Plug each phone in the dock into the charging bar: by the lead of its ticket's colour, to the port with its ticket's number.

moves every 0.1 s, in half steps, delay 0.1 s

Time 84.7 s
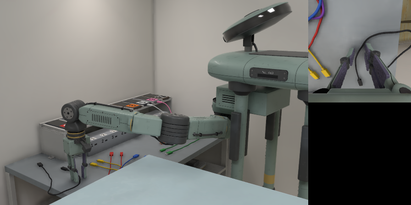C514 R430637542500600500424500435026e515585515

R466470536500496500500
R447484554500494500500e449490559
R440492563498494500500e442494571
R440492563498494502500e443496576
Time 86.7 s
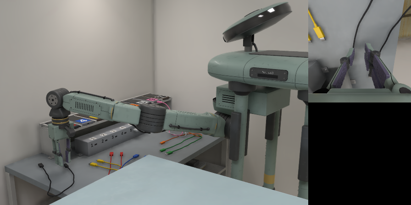C514 R411631562500600500429500430026e497583539

hold
R501486506500502500500
R501474515500506500500
R502478527500516500500
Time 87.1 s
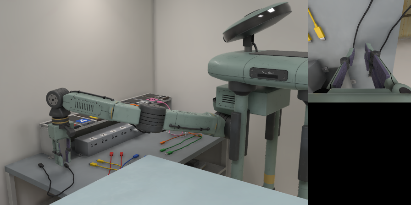C514 R411630562500600500428500430026e497583539

R503496533500522500500
R502514529500520500500
R502522519500514500500
R502516509
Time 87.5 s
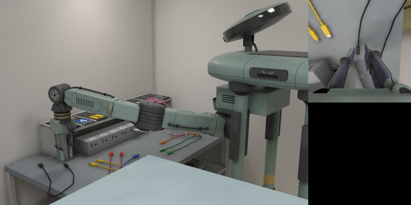C514 R412629568500600500419499441026e496583541

R502506502
hold
hold
R498520502500502498500
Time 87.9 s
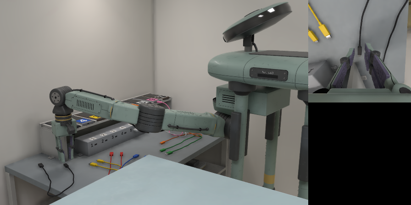C514 R412630569500600500418499443026e496584540

R498538502e498516498
R498540502e501514494
R500526500e504510493
R500512500e500504498
